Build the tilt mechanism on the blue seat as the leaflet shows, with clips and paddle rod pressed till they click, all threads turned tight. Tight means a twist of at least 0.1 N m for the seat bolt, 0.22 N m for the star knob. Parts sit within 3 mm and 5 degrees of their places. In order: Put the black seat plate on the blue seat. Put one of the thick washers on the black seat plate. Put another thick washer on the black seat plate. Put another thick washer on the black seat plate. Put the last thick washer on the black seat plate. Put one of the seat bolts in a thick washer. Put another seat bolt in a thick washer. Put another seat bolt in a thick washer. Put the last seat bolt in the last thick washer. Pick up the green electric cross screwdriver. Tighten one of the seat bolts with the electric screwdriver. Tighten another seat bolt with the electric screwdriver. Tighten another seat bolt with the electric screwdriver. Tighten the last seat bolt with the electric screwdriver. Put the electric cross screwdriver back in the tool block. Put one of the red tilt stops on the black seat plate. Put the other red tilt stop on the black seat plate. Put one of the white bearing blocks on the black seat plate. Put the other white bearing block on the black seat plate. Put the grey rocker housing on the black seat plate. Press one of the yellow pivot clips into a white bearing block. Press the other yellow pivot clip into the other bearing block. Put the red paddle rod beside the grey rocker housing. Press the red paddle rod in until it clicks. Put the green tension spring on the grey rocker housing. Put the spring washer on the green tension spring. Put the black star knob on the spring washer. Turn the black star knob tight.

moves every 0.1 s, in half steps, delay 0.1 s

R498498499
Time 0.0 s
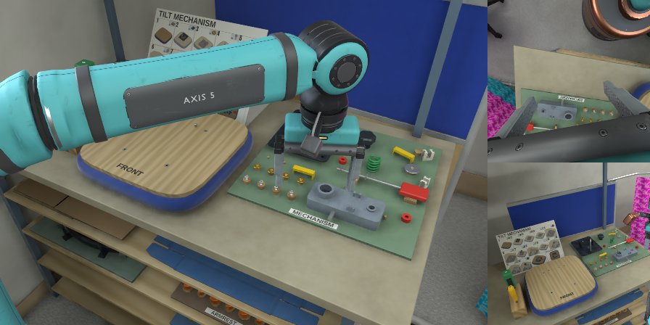C539 R532623385500600500401500511110

B501498505
B505491518
R498498499 B510483536
B515475552
B518470563
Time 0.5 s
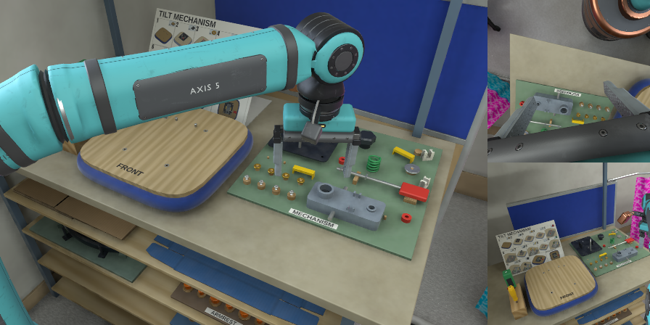C539 R532624400500600500400500502110

B520467569
B520467569
B518470564
B514475552
B510483537
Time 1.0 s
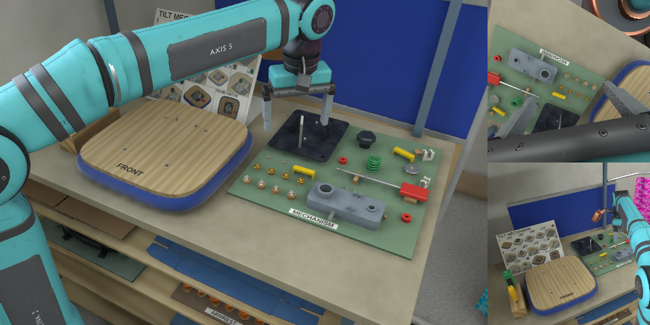C539 R528624437500600499402500479110

B505492518
hold
hold
hold
hold
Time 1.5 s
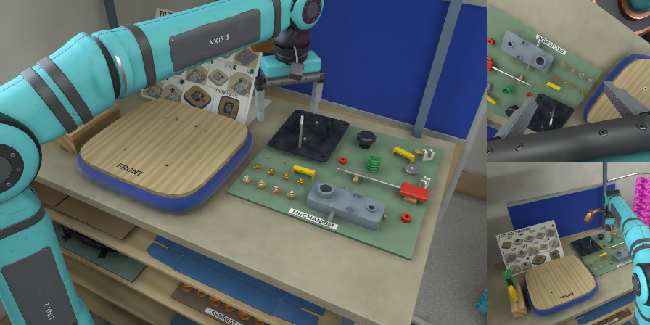C539 R526623441500600500403500476110

hold
hold
R499490497
R498480499
R502470505500502500500
R506468517500506500500
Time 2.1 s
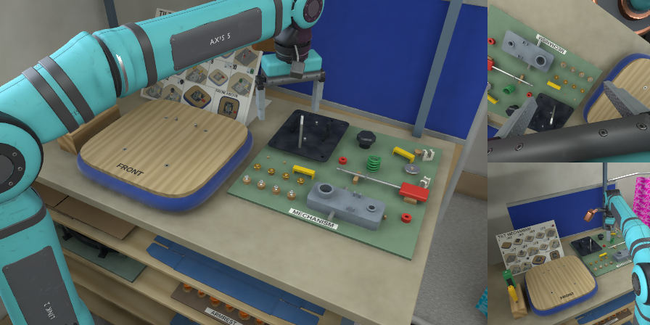C539 R526622442500600500403500476110

R515480538500514500500
R523498561500522500500
R532524582500528500500
R537548598500534500500
R541564605500536500500
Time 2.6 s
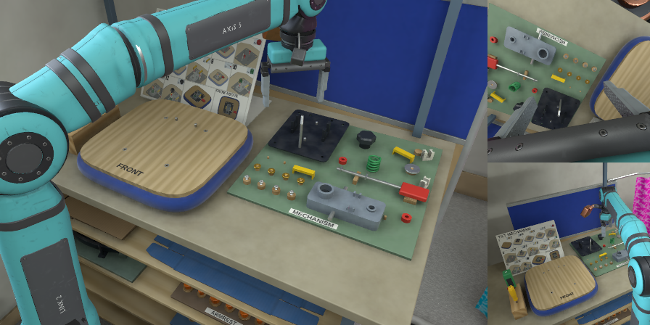C539 R531622454500600499401500490110

R542572610501538498500
R542572610503538499500
R544572611503538499500
R542574610503538499500
R544574611500536500500
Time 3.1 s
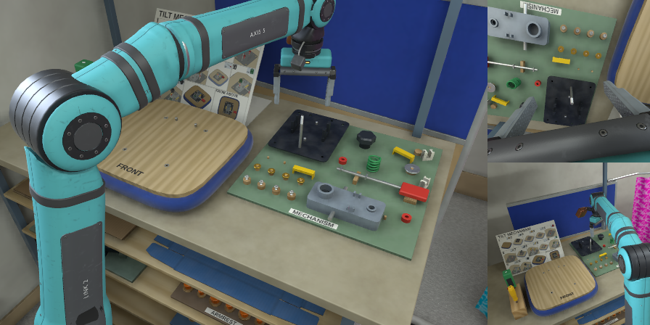C539 R539637475500600500401500516110

R542576610500536500500
R541578607500536500500
R540584602501536498500
R536586595501532498500
R531588581501528498500
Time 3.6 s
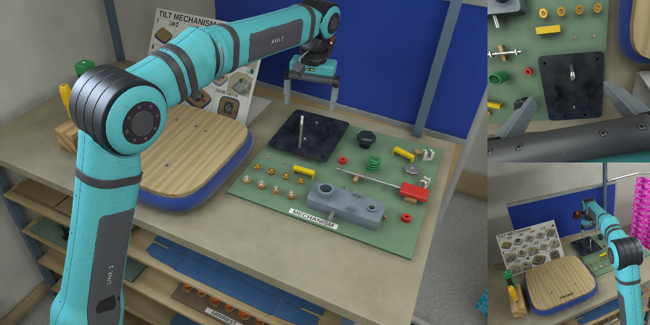C539 R547653496500600499408500539110

R523582565503522499500
R516566541
R510546524503508499500
R504526509500504500500
hold
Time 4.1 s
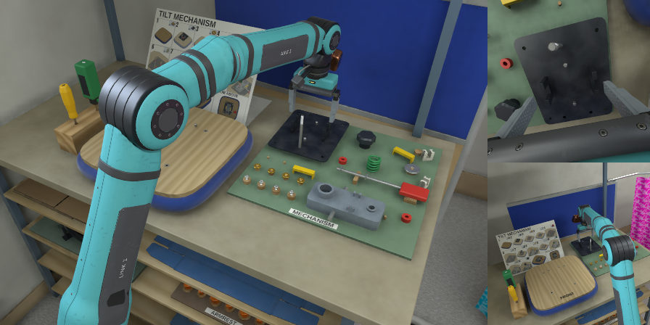C539 R551666505500600500412500548110

hold
R498498499
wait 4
R497494496
hold
hold
hold
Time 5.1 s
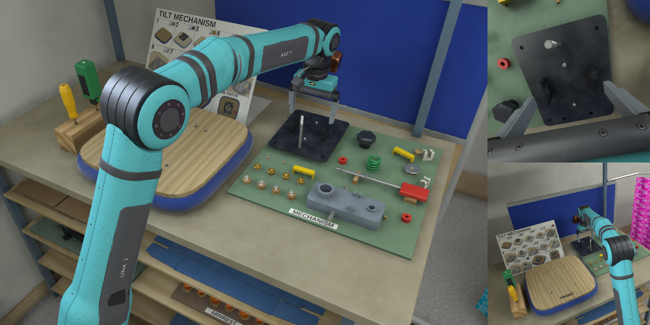C539 R551666505500600500413500548110

hold
R499506497
R498518499
R498536499
R498550499
R499556497
R499556497
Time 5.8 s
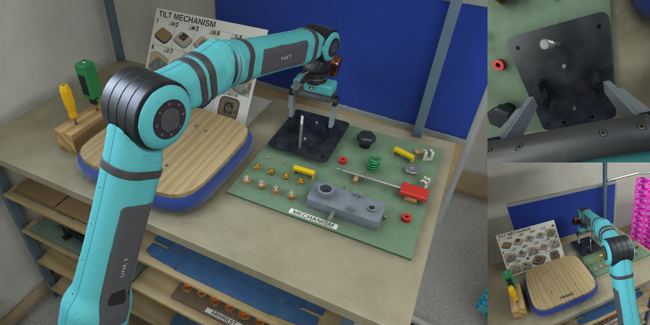C539 R551670506500600500413500548110

R499544497
R499530497
R499516497
hold
hold
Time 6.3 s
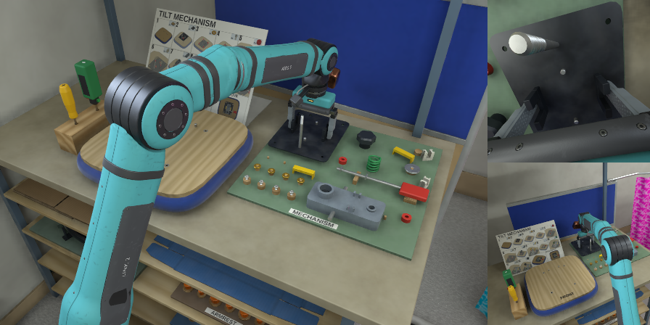C539 R551679505500600500413500548110

hold
R498496499500500500486
hold
hold
hold
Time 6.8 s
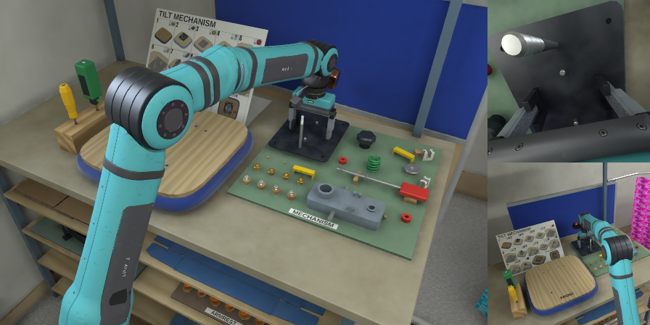C539 R551680506500600500412500548104

hold
R499496497501500498490
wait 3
R498488499
R496476498
R487458491
R474438481
R451424464
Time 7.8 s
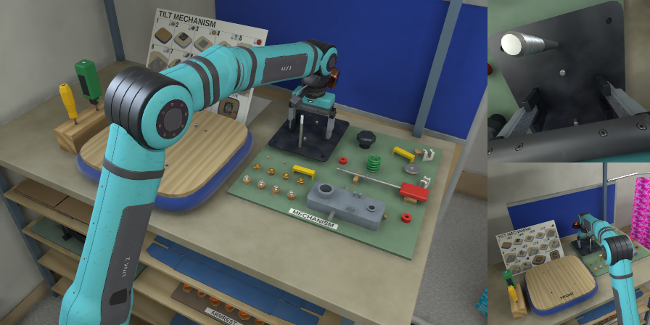C539 R550678505500600500413500548104

R430418450
R408428435
R392440427
R381458425
R374470426
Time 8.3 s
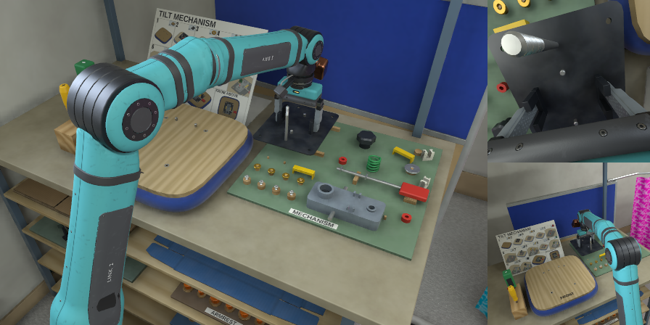C539 R535666495501600500413501549104

R368478432499502502500
R363482438
R360484448
R357484457
R354484470
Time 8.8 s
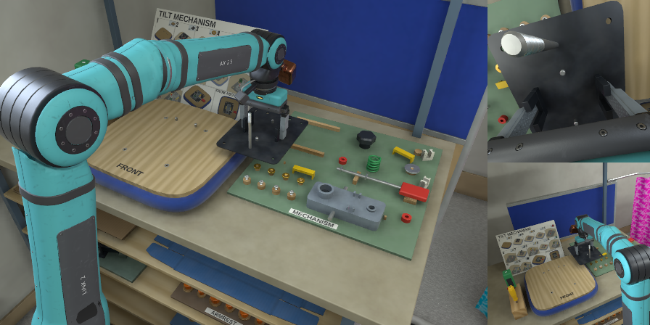C539 R510664483500600500413500549104

R352484482
R352484496502502501500
R350486506
R352486516
R353488526500500500500
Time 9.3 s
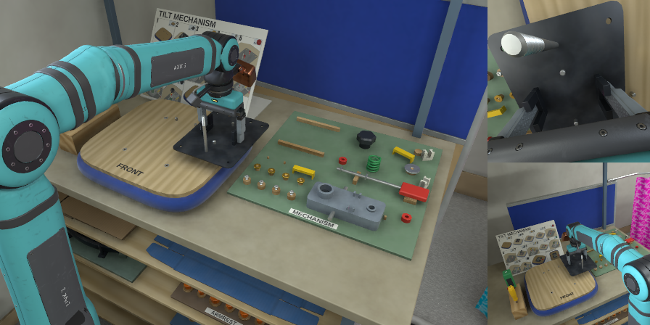C539 R484663480500600500413500550104

R355490532
R359492536
R376496534
R396502532
R426506523
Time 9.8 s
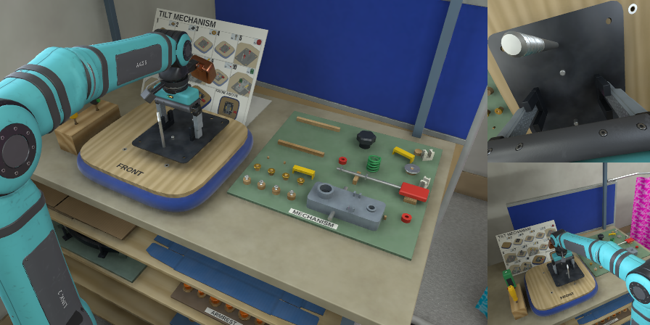C539 R455663486501600500414501550104

R453508515
R476504507
hold
R496494500500502500500
hold
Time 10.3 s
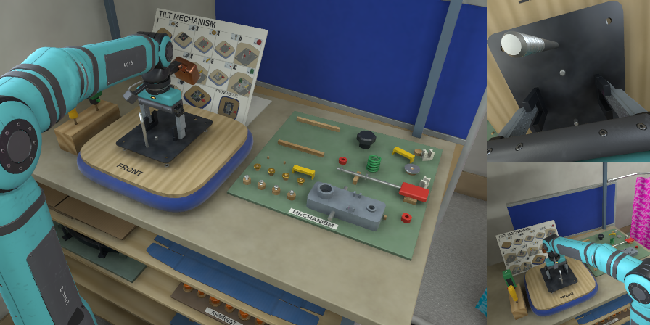C539 R448665489500600500413500550104

R498490499
hold
hold
R497494496
R497500496
R497508496
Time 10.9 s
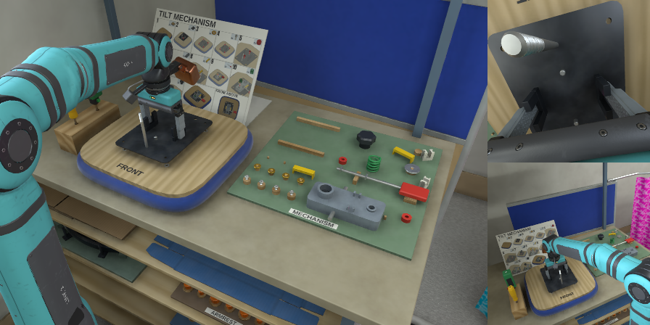C539 R447666489500600500414500551104

R497512496
R498516499
R498514499
R498512499
R499506497499500502500
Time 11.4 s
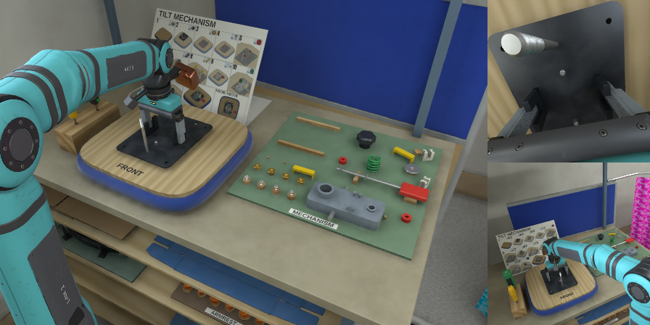C539 R447670489500600500414500551104

R499500497
hold
hold
hold
R498500499500500500510
hold
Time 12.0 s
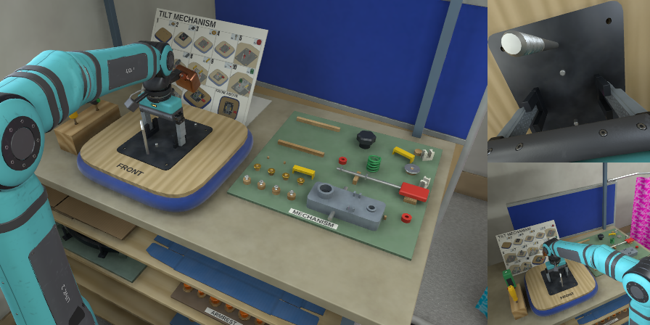C539 R447671489500600499414500551104

hold
hold
R499494497
R499486497
R499466497
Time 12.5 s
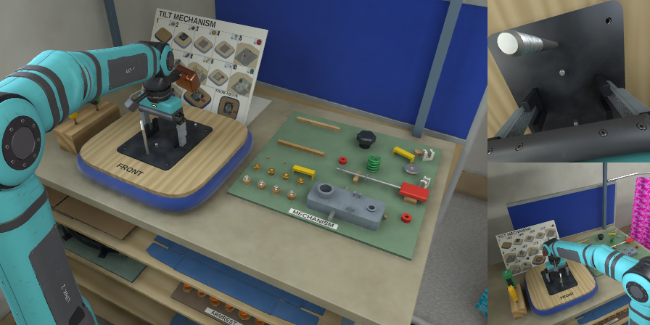C539 R447671489500600499414500551110

R499442497
R507422495
R518410492
R540418486
R567438478
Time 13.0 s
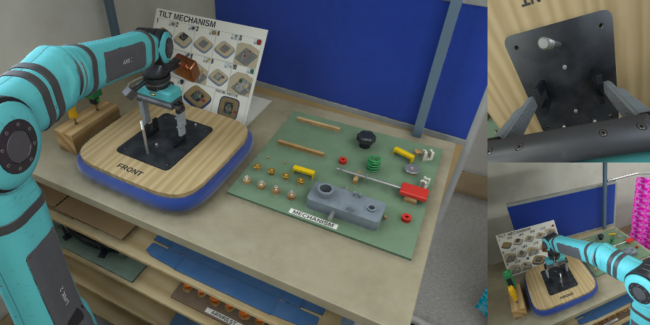C539 R449659488500600499414500551110

R593464469
R614486463
R626502458501500498460
R633510454501500498460
R635518454501500498460
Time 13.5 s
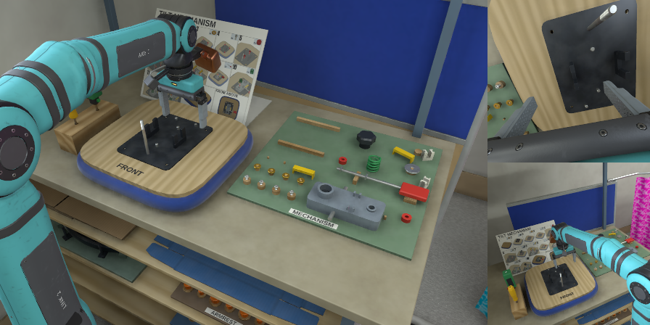C539 R468654483499600500414500551099

R635524454501500498460
R634530455501500498462
R633536454
R626544458
R615554461
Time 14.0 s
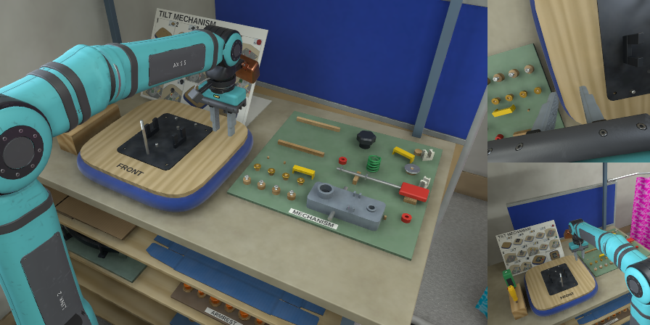C539 R491658476499600500414499551032

R595564468
R571568475
R546566482
R524556490
R508538493
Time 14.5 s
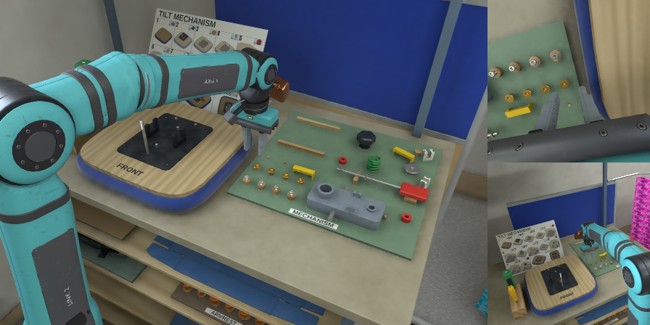C539 R510672470500600500414500551032

R502520496
hold
hold
hold
hold
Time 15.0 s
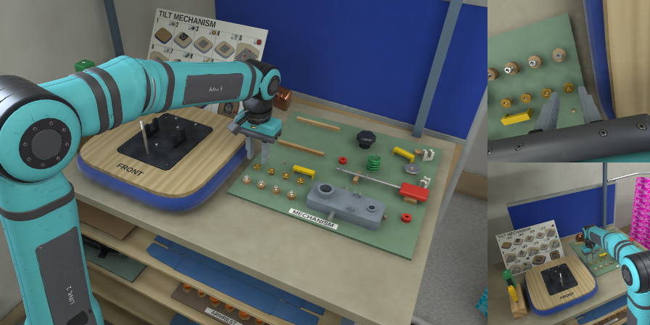C539 R511676470500600500414500551032

R498504499
R498514499
R496522498
R497528496
R497524496
R499518497
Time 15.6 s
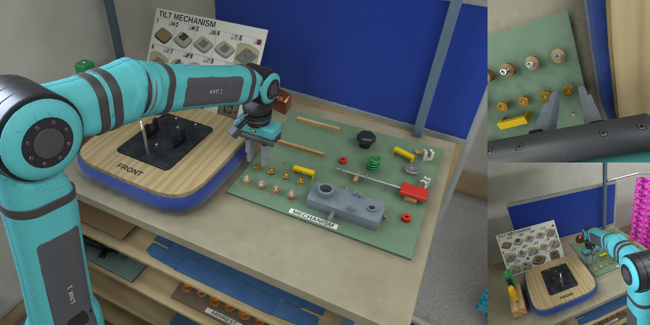C539 R511679470500600500414500551032

hold
R499504497
hold
R499498497500500500484
R498498499
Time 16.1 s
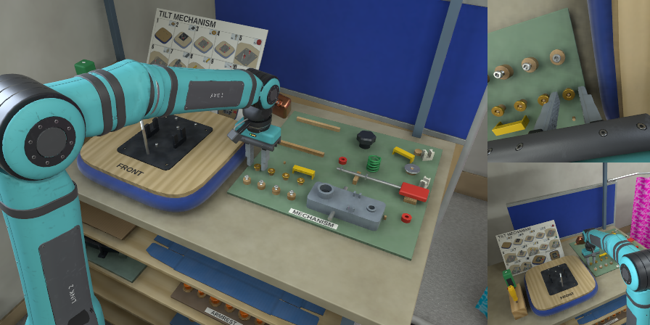C539 R511682469500600500414500551032

hold
hold
hold
R499498497500500500496
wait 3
R496488498500500500507
R494476499
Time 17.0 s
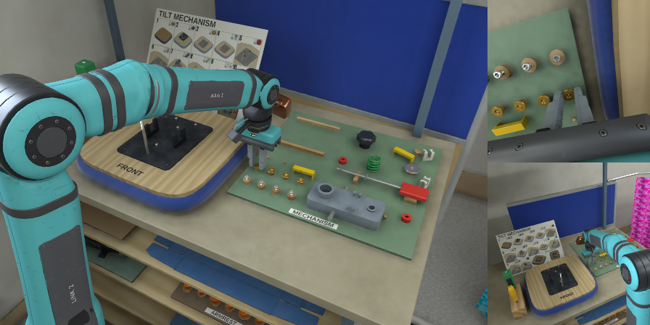C539 R511682469500600500414500551019

R481454501
R464436503
R438418505
R414410507
R389408510
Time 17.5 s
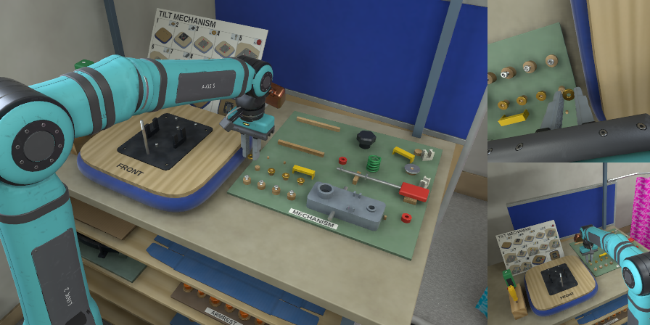C539 R503670470500600500414500551019

R377412512
R367414513
R365418512
R363418513
R363420513
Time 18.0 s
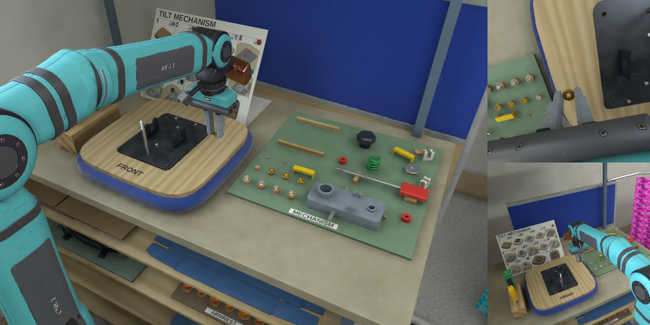C539 R479654473501600500414501551019

R363422513
R363426513
R360436514
R355450514
R353472515
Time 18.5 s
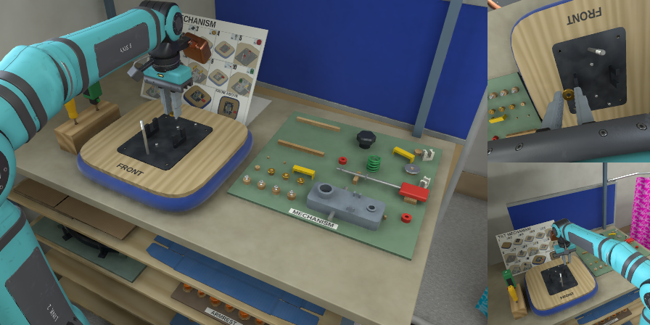C539 R452641476501600500414501551019

R353496515
R360528514
R372556512499498502500
R398586510
R424606509
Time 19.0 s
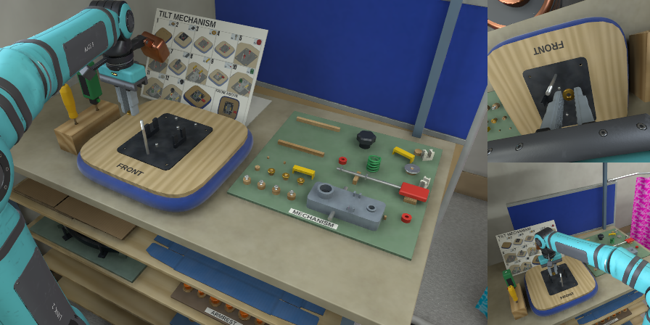C539 R426646478501600500414501550019

R454616504
R474612502
R489590499
R496564498
R499536497
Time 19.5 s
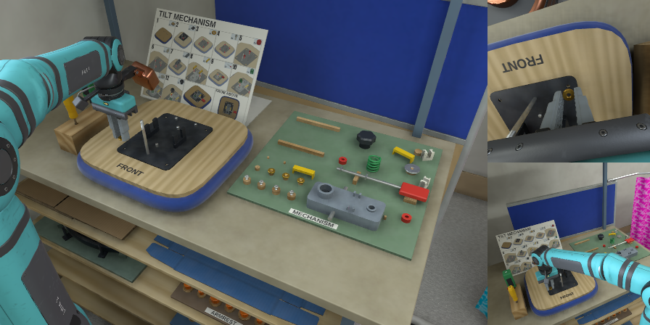C539 R420666479500600499414500550019

hold
hold
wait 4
R501500498
hold
hold
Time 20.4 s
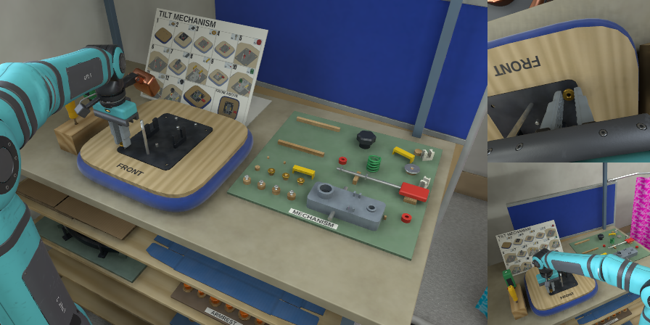C539 R421668479500600500414500550019

R501500498
R501504498
R501508498500502500500
R501514498
R501514498
R501512498
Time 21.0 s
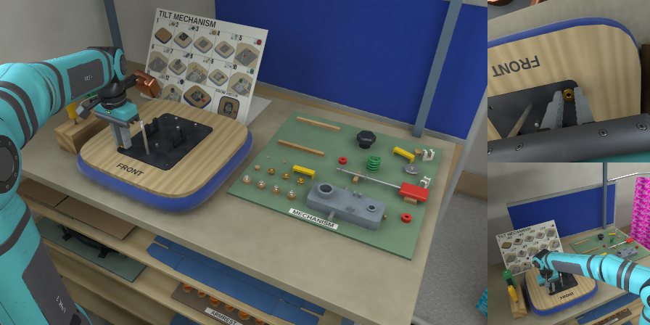C539 R421670479500600499414500551019

hold
hold
R499500497
hold
hold
R499500497502500501510
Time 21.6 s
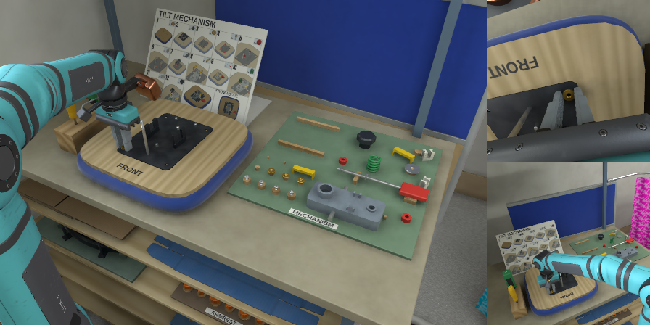C539 R421671479500600500414500551019

R499500497500500500508
hold
hold
R500492500
R500484500
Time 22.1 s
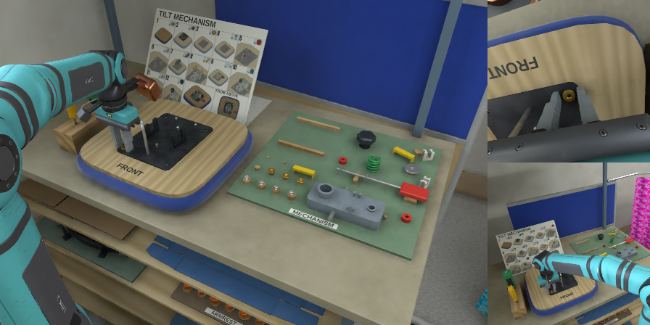C539 R421672479500600499414500551027

R501464498
R499438497
R502410496
R504384497
R516374495
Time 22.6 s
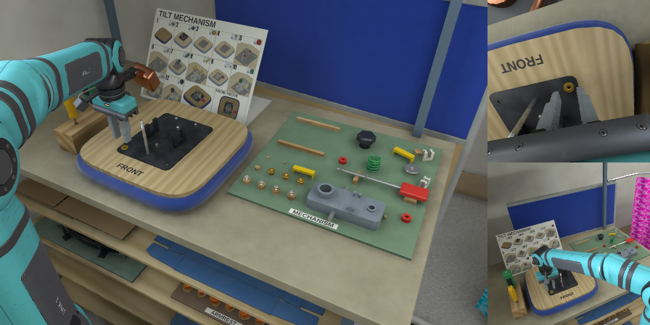C539 R421660479500600500414500551027

R537376491
R567396487500500500505
R596422482
R621448480
R636470477
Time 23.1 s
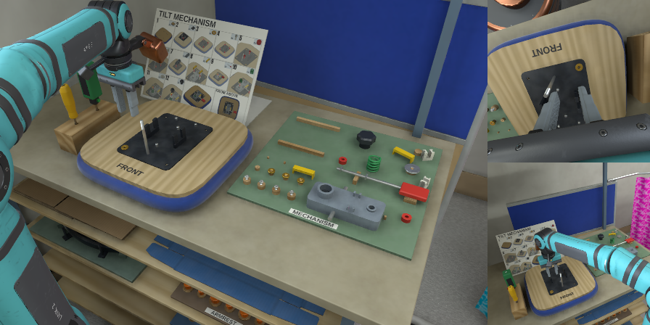C539 R434641477500600500414500551032

R643490476
R646510475
R644530475
R642546475
R640558474
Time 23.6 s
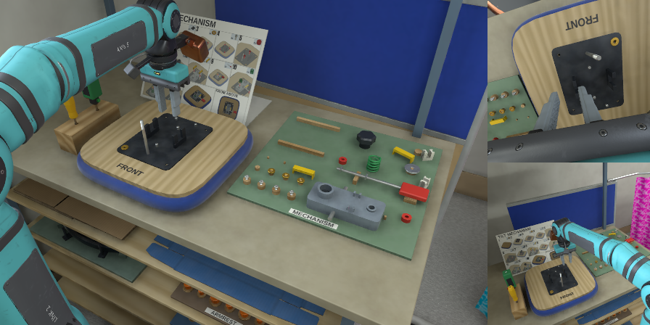C539 R461643473499600500414499551032

R637566475
R637568475
R636570477
R636570477
R637570475
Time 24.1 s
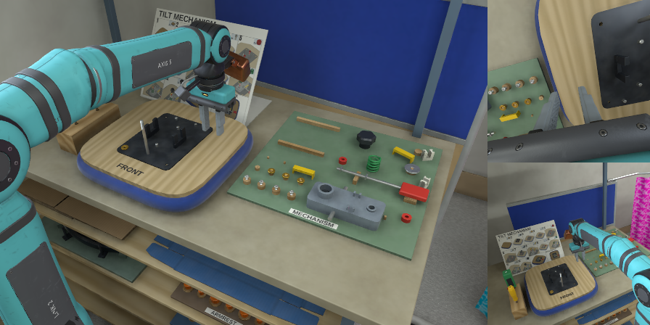C539 R488656469499600500414500551032

R636572477
R634572476
R624570477
R609566480
R582558484
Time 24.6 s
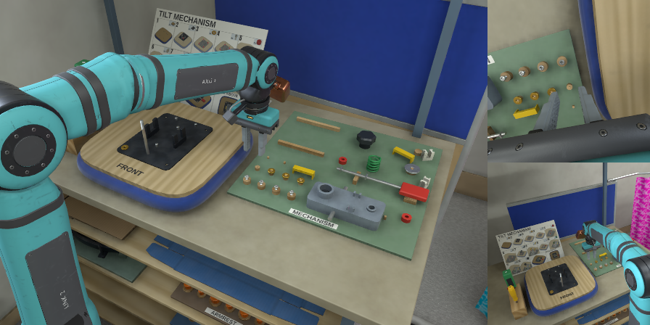C539 R513669466499600500414500551032

R557546488
R532530492501498498500
R515516494
R504506497
hold
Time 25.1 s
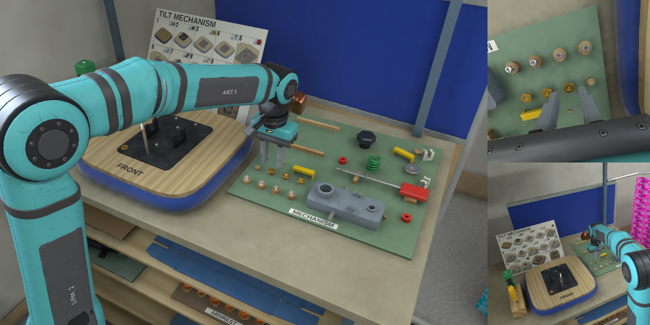C539 R520676464500600500414500550032

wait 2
R498504499
R498512499
R496522498
R497526496
R497524496
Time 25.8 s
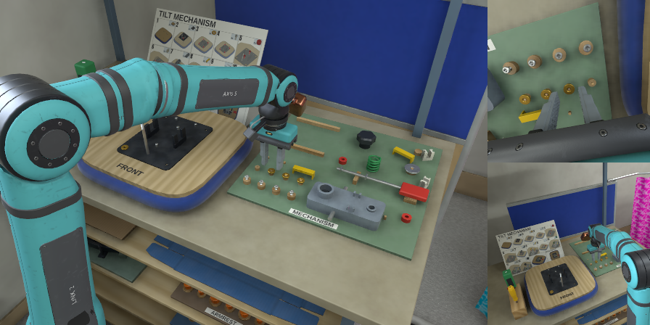C539 R520678465500600500414500550032

R499518497
R499510497
hold
hold
R498498499
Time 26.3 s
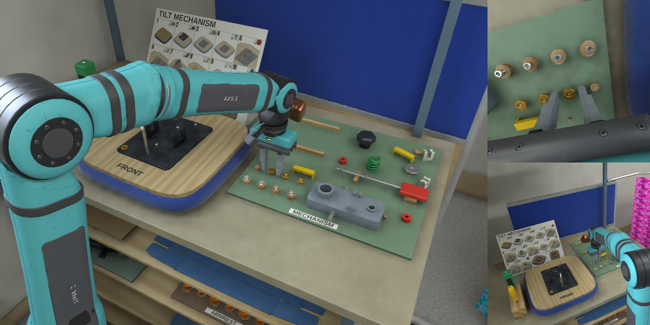C539 R520682464500600500414500550032

R498498499500500500484
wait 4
R499498497500500500496
hold
hold
R498488499500500500507
R494478499
